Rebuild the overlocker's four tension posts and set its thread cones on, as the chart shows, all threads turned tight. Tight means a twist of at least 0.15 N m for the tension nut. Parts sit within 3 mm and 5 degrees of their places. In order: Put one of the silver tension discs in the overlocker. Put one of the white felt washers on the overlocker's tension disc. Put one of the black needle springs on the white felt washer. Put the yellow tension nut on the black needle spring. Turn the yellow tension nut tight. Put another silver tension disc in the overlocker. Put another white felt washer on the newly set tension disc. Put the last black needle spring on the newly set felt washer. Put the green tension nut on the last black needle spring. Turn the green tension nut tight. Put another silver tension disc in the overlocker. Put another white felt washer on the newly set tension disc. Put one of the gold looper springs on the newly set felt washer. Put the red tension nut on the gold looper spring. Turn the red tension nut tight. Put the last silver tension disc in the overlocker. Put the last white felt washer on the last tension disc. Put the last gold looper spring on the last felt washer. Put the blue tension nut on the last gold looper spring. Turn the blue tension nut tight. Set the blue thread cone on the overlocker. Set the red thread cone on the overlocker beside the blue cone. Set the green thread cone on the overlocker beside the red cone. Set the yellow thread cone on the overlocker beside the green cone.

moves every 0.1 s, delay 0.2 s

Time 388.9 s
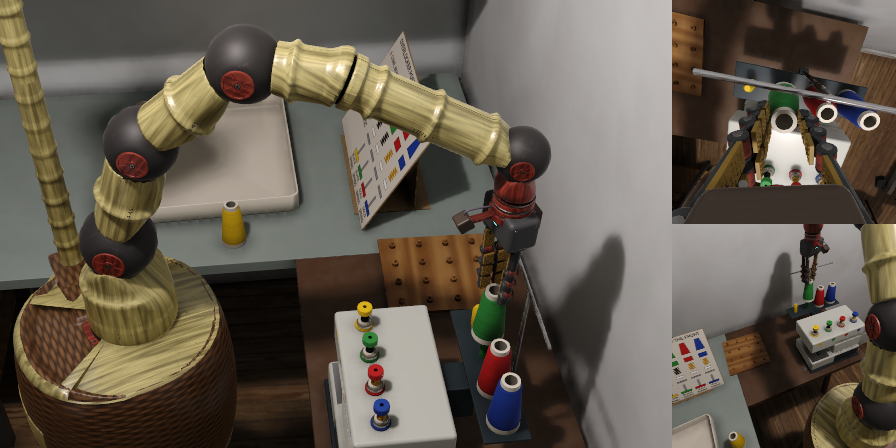C542 R570780523500600500534500406033e469680534

R498511500
R498514500
R498516501
R499516501
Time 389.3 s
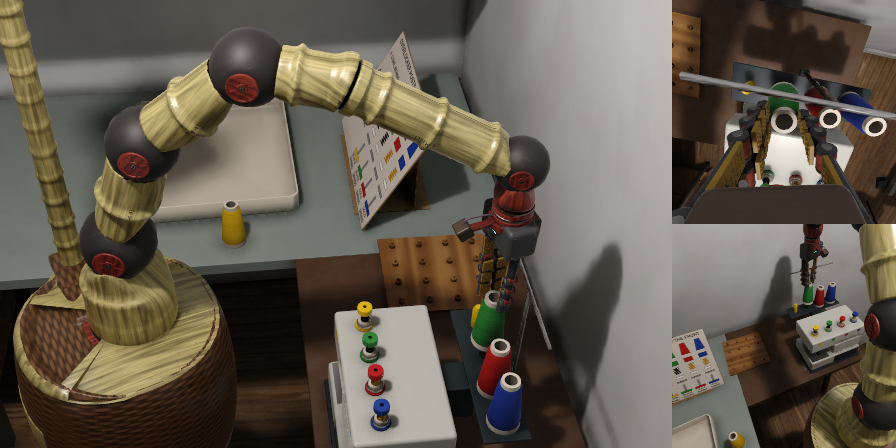C542 R570785523500600500534500406033e471681534

R498516501
R498516500
R498511500
R498505500
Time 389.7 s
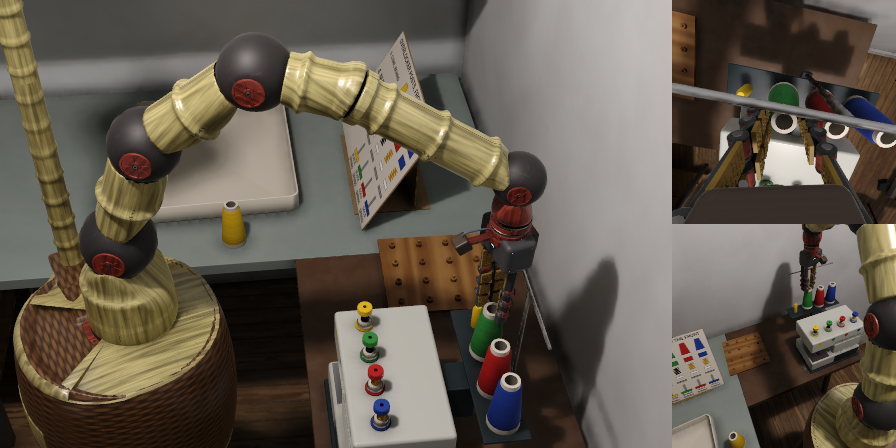C542 R570792523500600500534500406033e473683534

hold
hold
R499500500500500500514
hold
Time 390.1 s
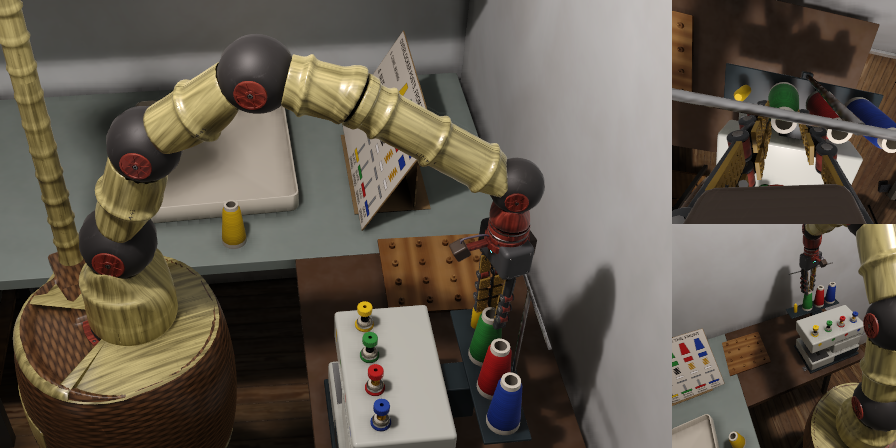C542 R570795523500600500534500406033e473684534

hold
R498500501
hold
hold
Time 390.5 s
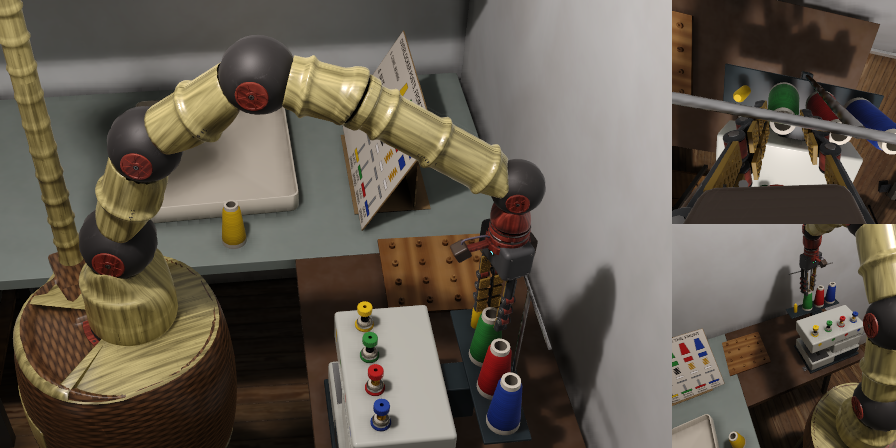C542 R570795523500600500534500406042e474684534

hold
hold
hold
hold
R498498500
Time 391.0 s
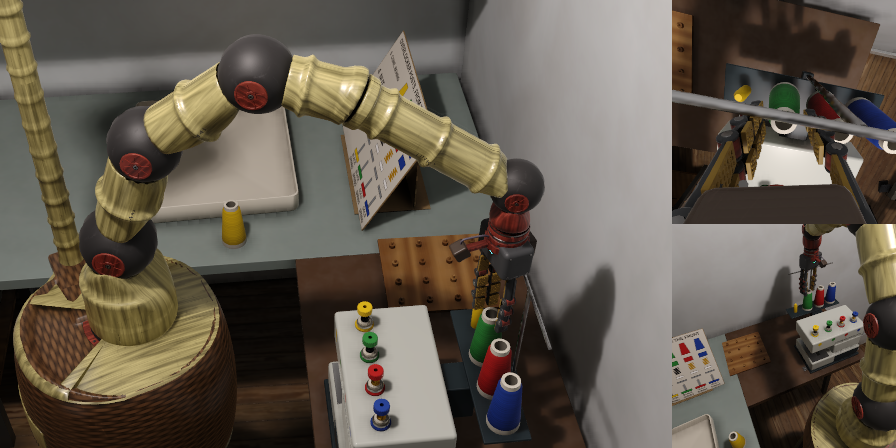C542 R570795523500600500534500406047e473684534

R497497500
hold
R498498500
hold
hold
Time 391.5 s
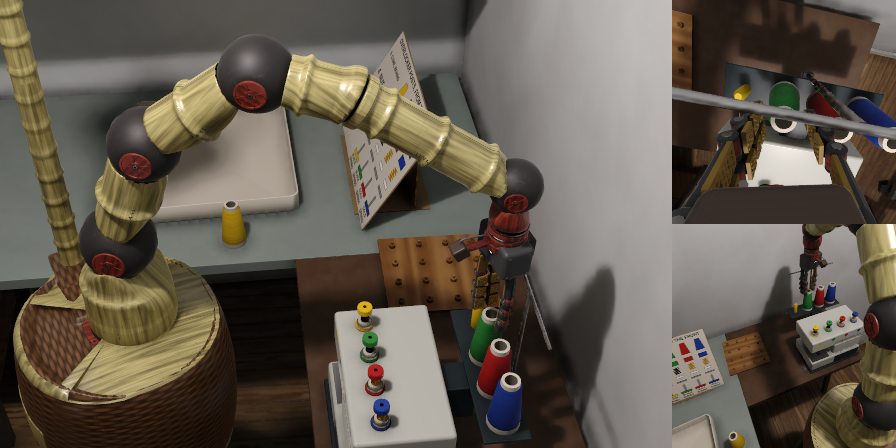C542 R570795523500600500534500406047e473684534

hold
R498485500
R495472500
R481467499
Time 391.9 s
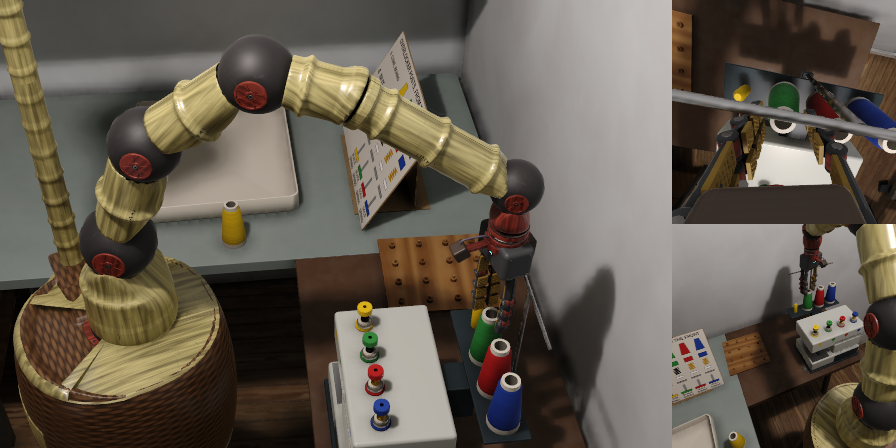C542 R570795523500600500534500406047e473684534

R462475498
R449485499
R444494505500500501505
R448503518
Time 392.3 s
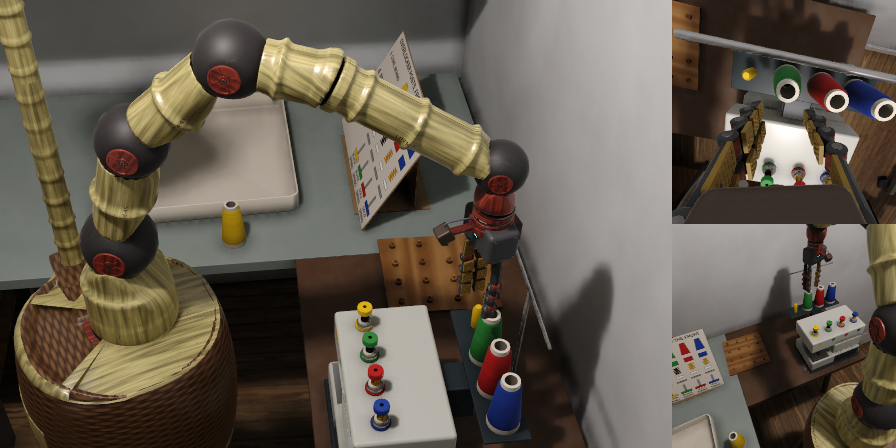C542 R560784522501600500534500406047e464678534

R456508532
R462511542
R465512545
R466512546
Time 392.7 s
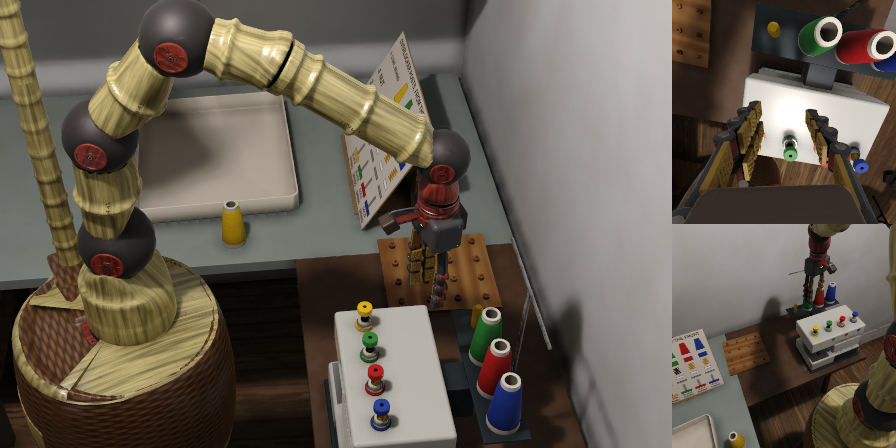C542 R541786531500600500534500406052e448672537

R466512546
R466511546
R466512545
R466512545
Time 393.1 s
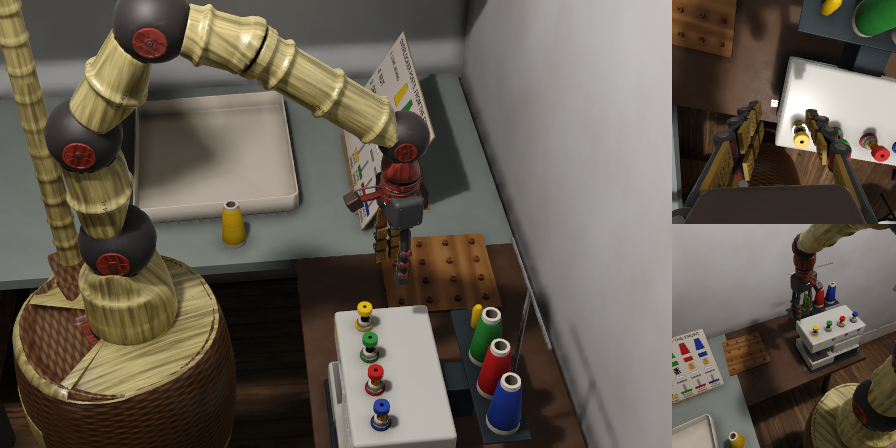C542 R527792549500600500534499406052e438669542

R466512546
R467512546501500500500
R467512546
R467512545
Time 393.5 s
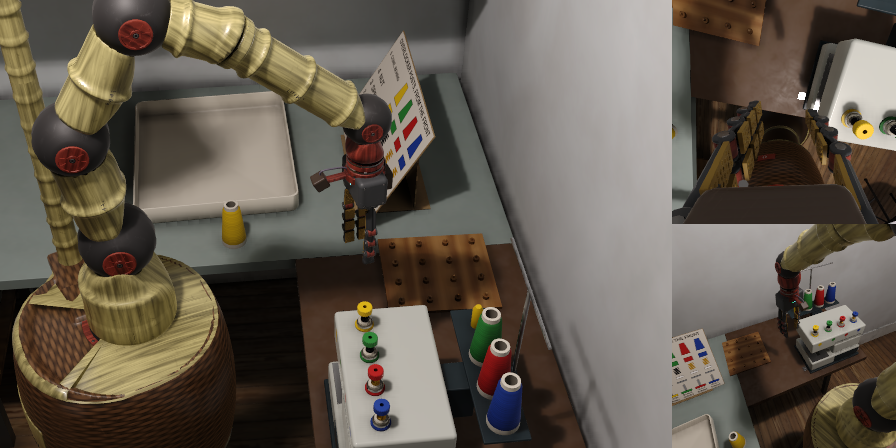C542 R514797568500600499534499406052e431669546

R466512545
R467512545501500501500
R466512545
R466513544
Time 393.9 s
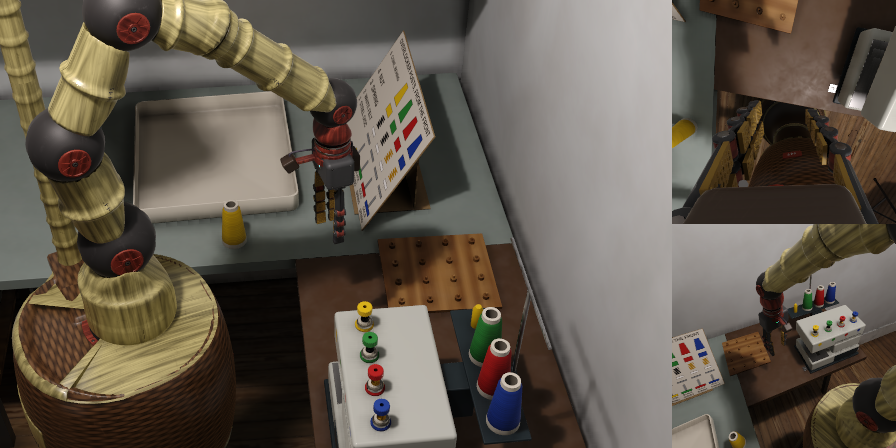C542 R500803587501600499534499406052e427669549

R464513542
R463512541
R462512540
R461512540501500500500
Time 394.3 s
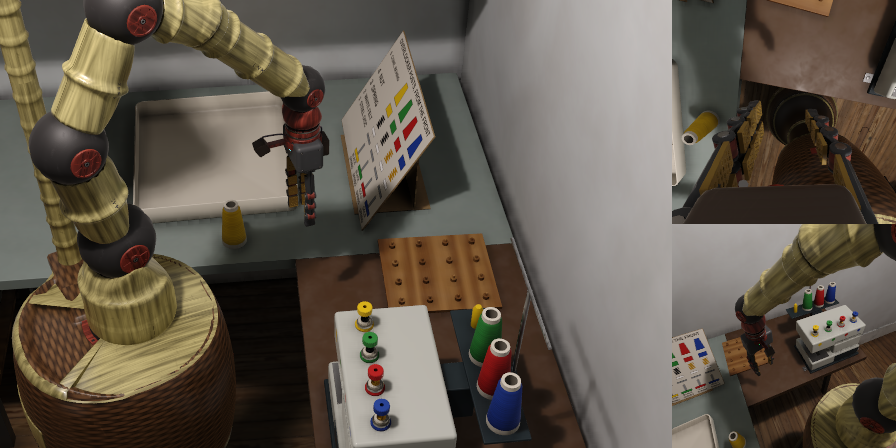C542 R486809604500600499534499406052e427670553

R461512539
R460512539
R460512538
R459512538
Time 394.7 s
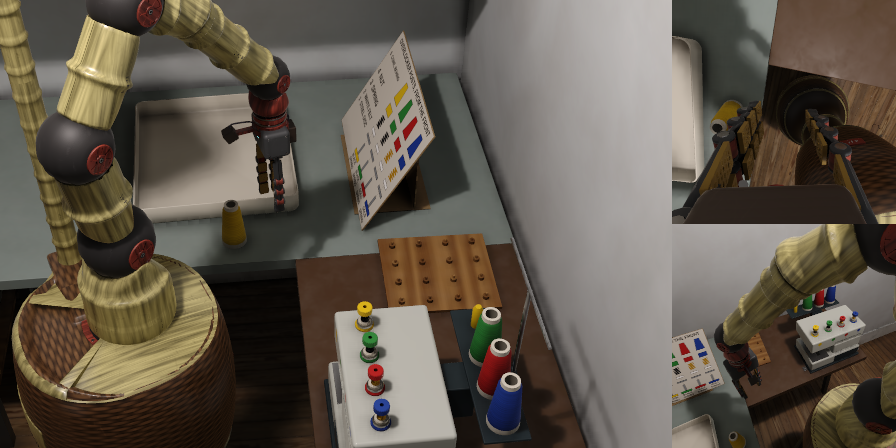C542 R470814621501600499534498406052e426671560

R459513538
R461516536
R465520532
R476523521
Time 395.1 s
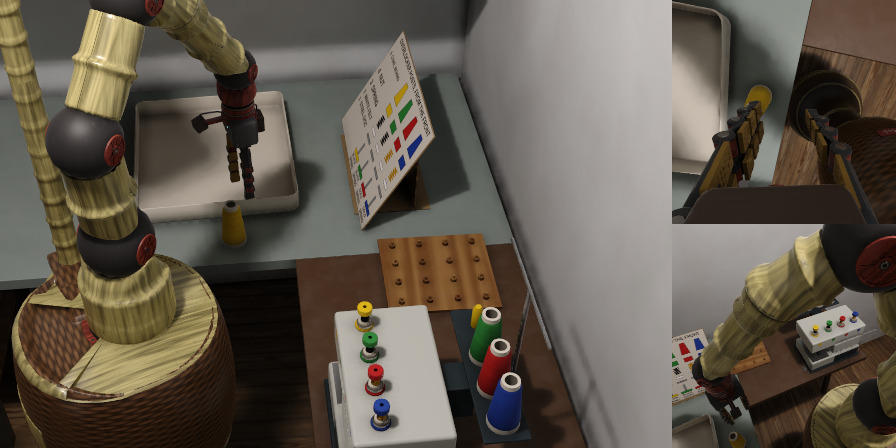C542 R454820636501600499534499406052e424674570

R489523510
R497515502
hold
hold
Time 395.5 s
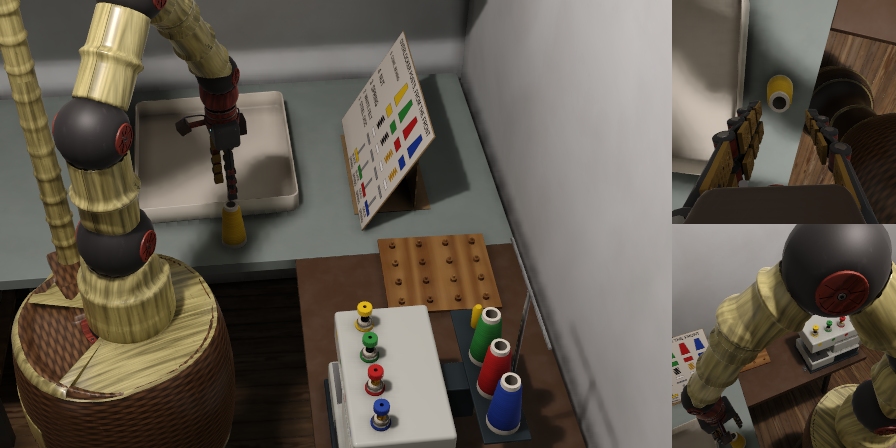C542 R445829644501600499535499406052e424679580

hold
hold
hold
hold
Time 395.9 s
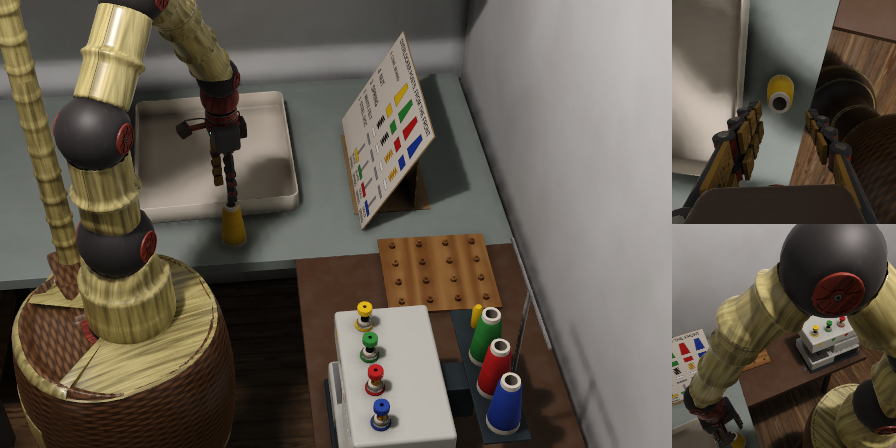C542 R445830644500600500534500406052e424679581

R501498498
R501498498
hold
R500499499
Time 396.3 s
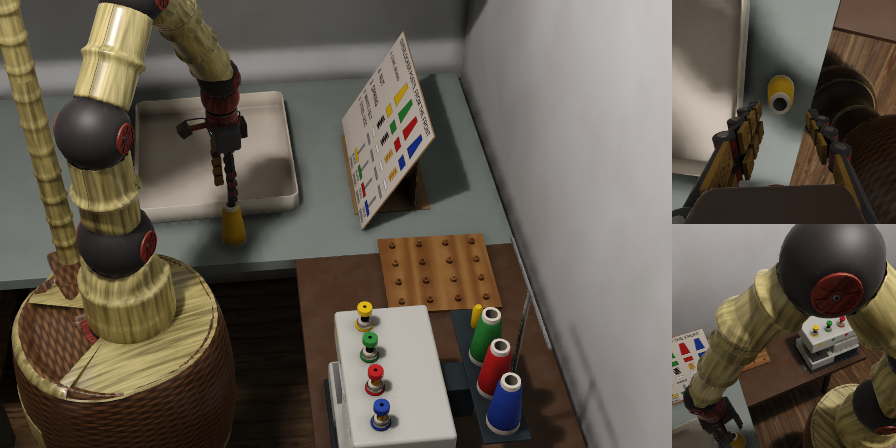C542 R446830644500600500534500406052e424679581

hold
hold
R500509501
R500520503
R500527503
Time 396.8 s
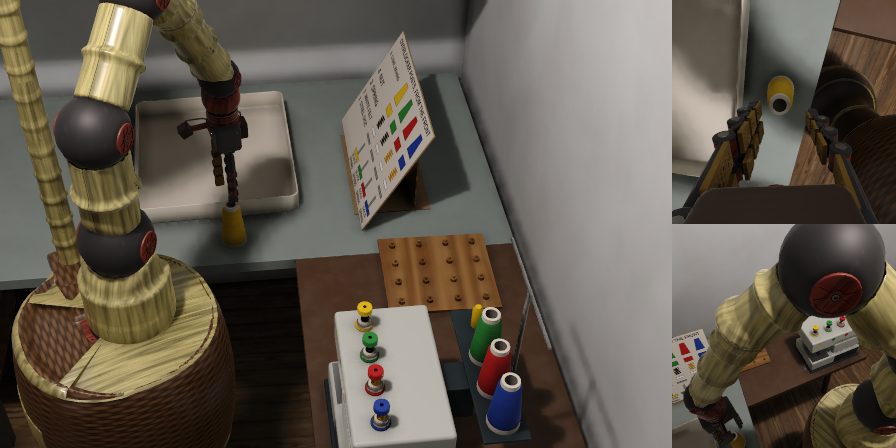C542 R446830644500600500534500406052e425679582

R501524503
R500518499
R499511498
R499505498
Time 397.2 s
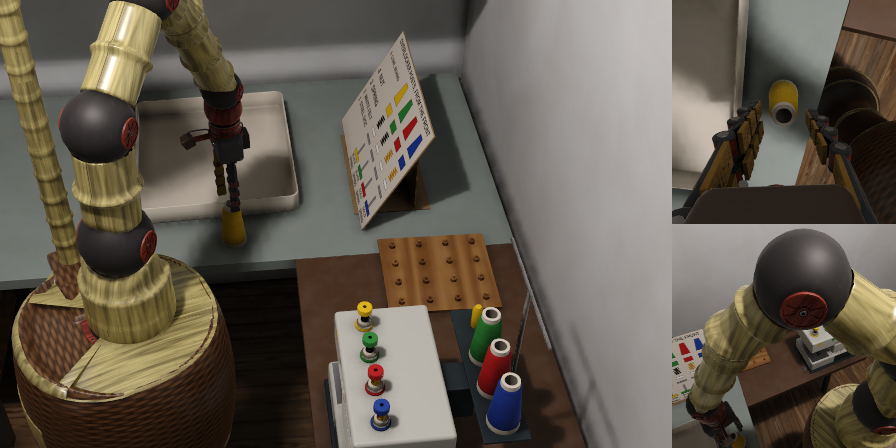C542 R446840646500600500534500406052e427685589

hold
hold
R500498499500501500478
hold
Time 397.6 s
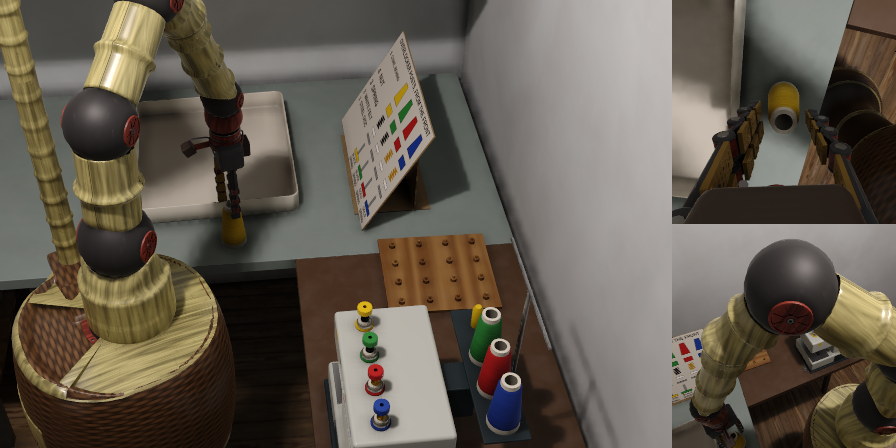C542 R446843646500600500534500406052e428686591

R500498498500500500500
hold
hold
hold
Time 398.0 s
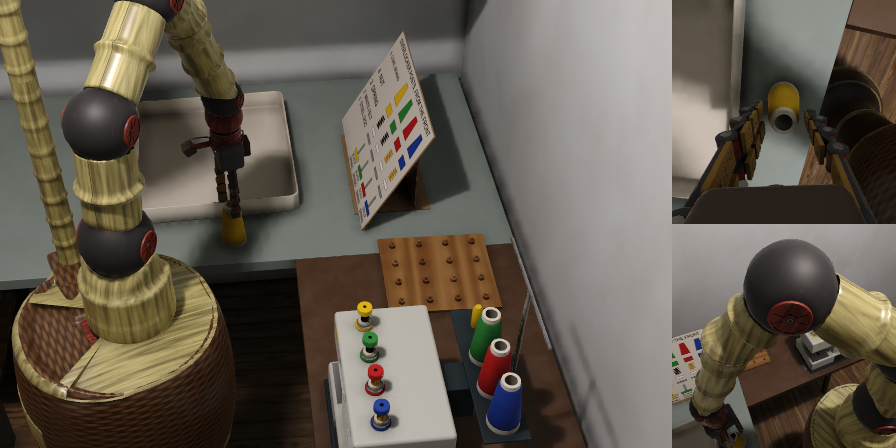C542 R446843646500600500534500406045e428686591

hold
hold
R499498499500500500494
hold
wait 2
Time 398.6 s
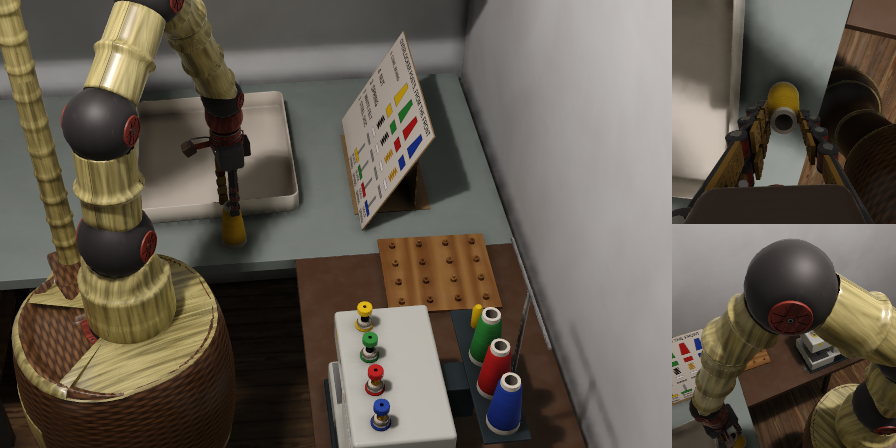C542 R446843646500600500534500406035e428686591

hold
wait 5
R499484498
R500469498
R502453497
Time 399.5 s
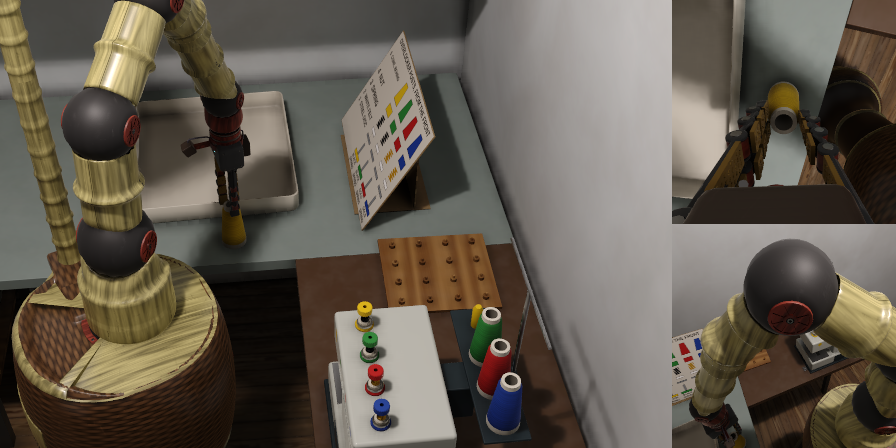C542 R446843646500600500534500406035e428686591

R506447492
R516449482
R525457472
R533468464
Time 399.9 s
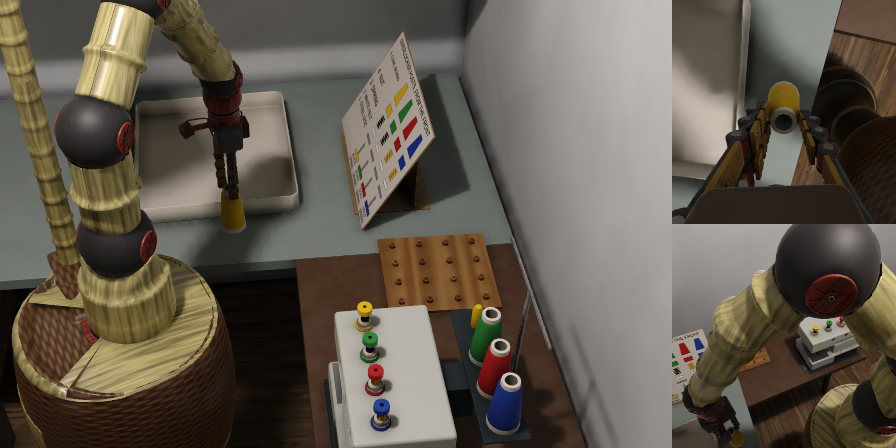C542 R447828645500600500534500406035e425678580

R536475460
R538478458
R538479457
R537479457
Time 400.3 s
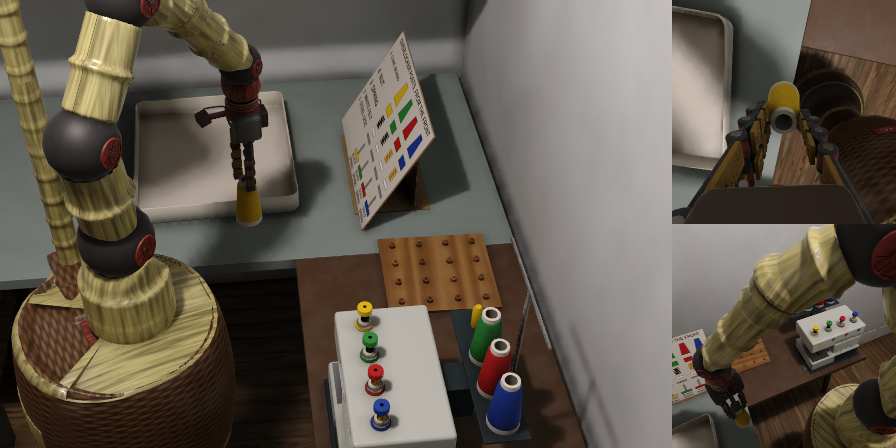C542 R459814632499600501534501406035e424672565

R537479458
R538479458
R538480457
R539479457
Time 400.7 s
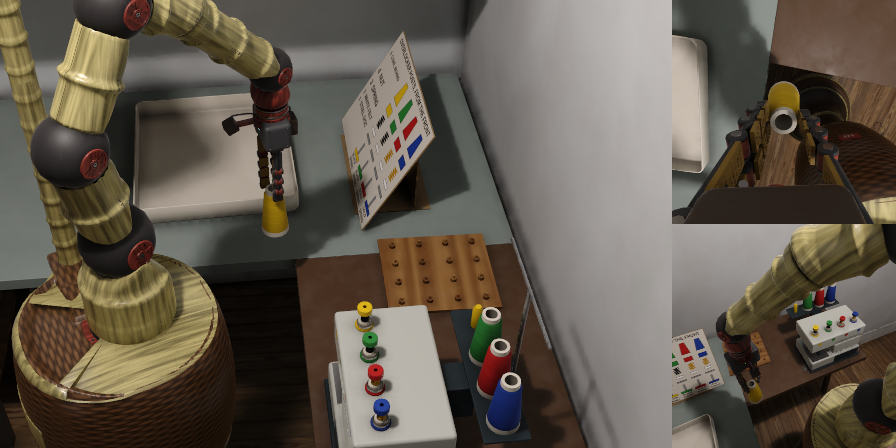C542 R475806615500600501534501406034e422669554

R539479458500500499500
R538479457
R538479457
R539479457
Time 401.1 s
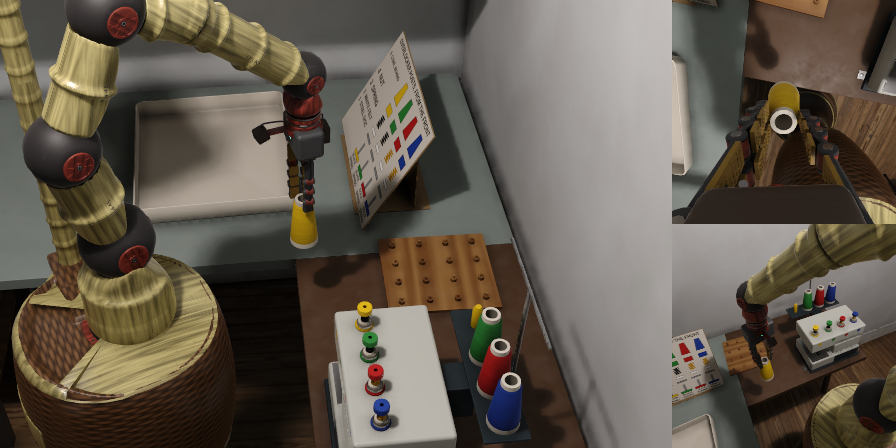C542 R490798598500600501534501406034e422667548

R539480457
R539479458
R539479458
R538480457
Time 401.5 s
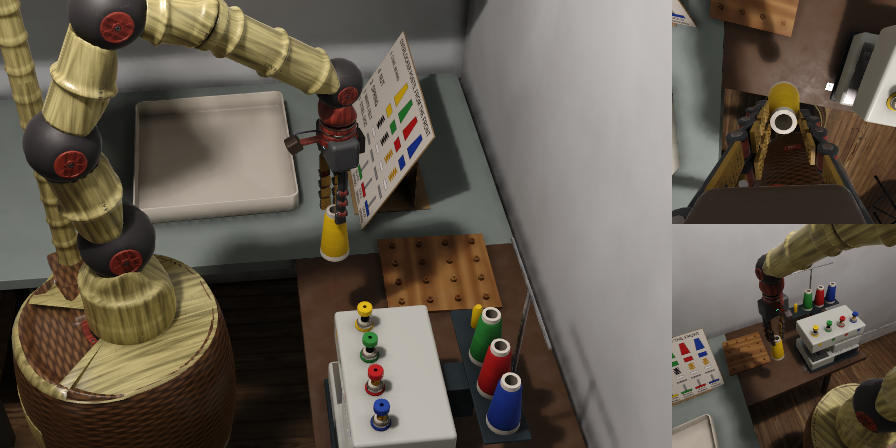C542 R506790582500600501534501406034e423667546

R539481456
R540483456
R540486456
R540489456
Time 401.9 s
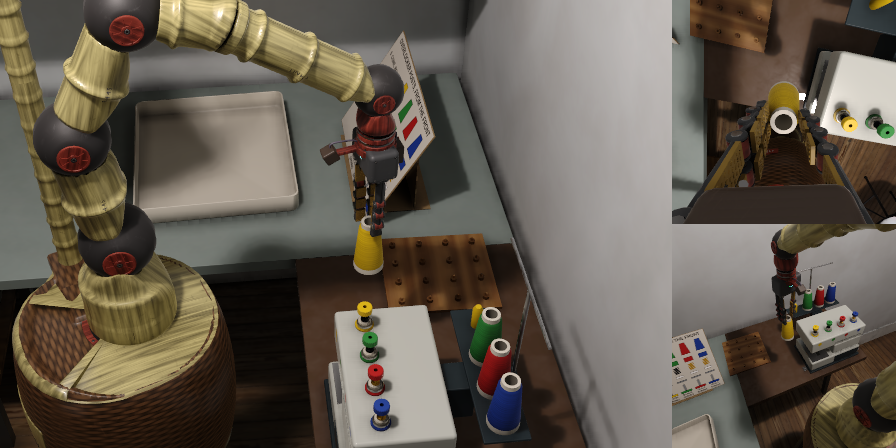C542 R521782565500600501534501406034e430667545

R541491456
R544494461
R549497468500499499500
R553501482
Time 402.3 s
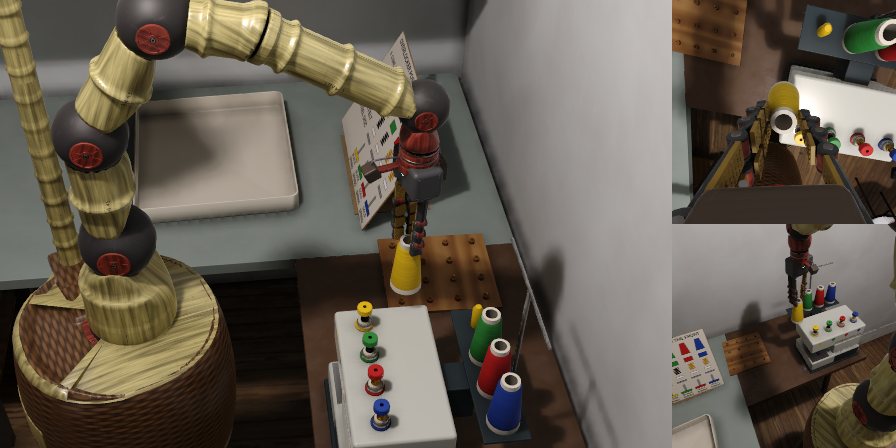C542 R537778548499600501534501406034e441669542

R554505494
R545505501499500499500
R533504503
R516500502
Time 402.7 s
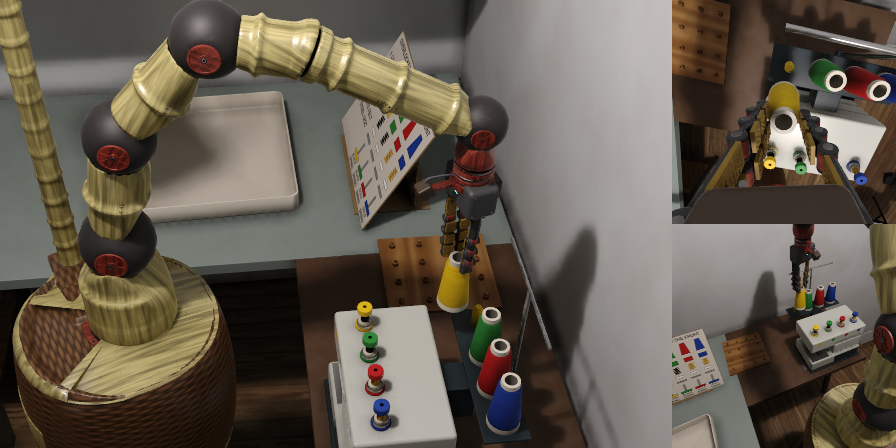C542 R559778539499600501535501406034e459675540

R504498501
hold
hold
R500499501
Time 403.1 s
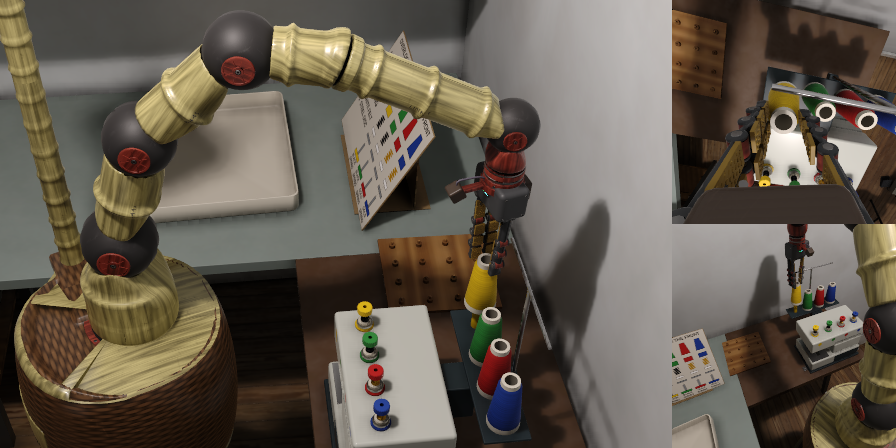C542 R568780540500600500535500406034e467679540

hold
hold
R498498502
R498498502
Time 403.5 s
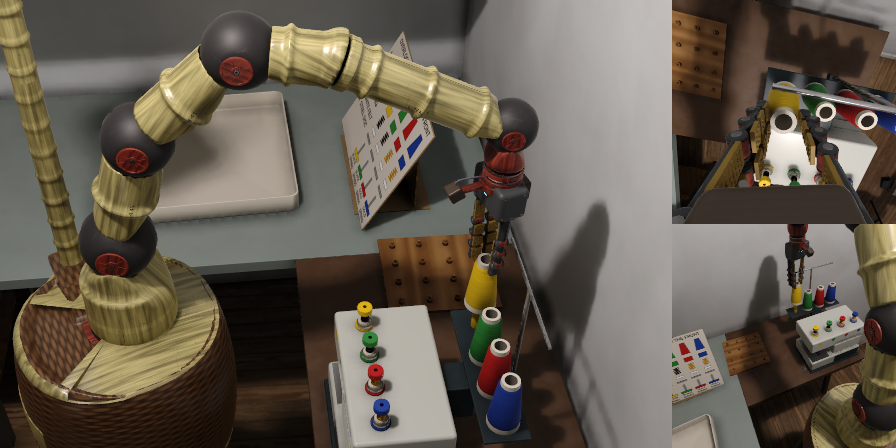C542 R568780540500600500535500406034e467679540

hold
hold
R499501501
R499504501
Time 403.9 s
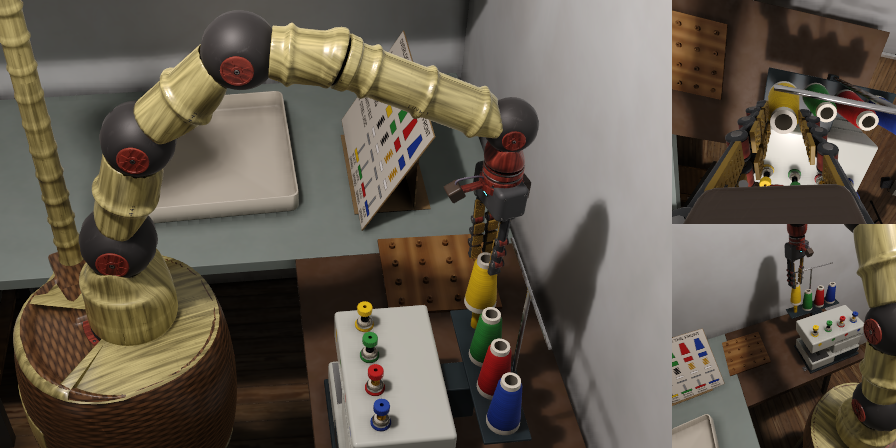C542 R568780540500600500535500406034e467679540

R498507501
R498509501
R498512500
R498515500
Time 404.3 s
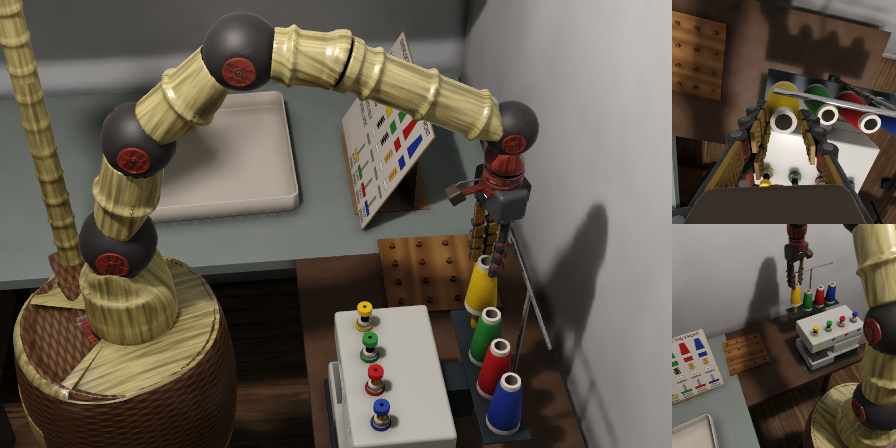C542 R568782541500600500535500406034e468680541

R498516500
R498516501
R499516501
R498516501
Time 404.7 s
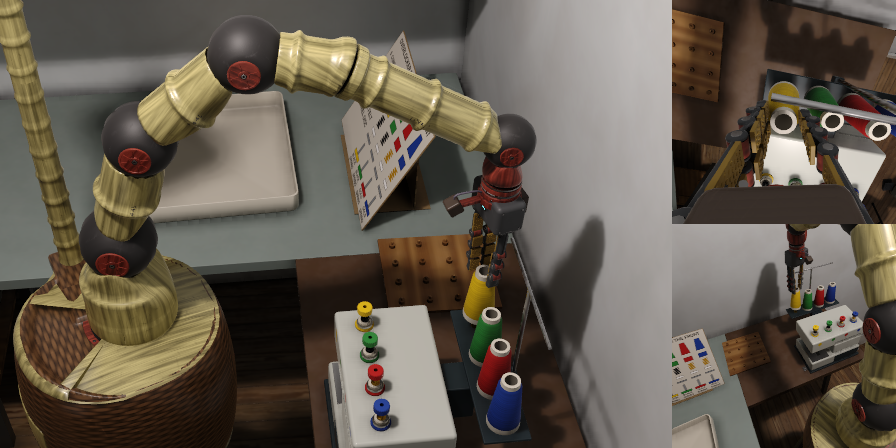C542 R568788540500600500535500406034e470681540

R498511500
R498505500
hold
hold
